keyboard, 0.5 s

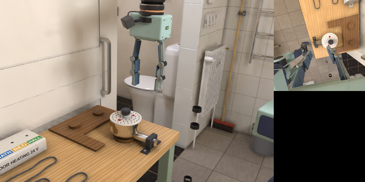R 37 245 712, -2 100 1, -85 -2 53, 60. Camera 454, 1 36 93, 100 -4 0

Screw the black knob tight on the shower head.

> d1 r1
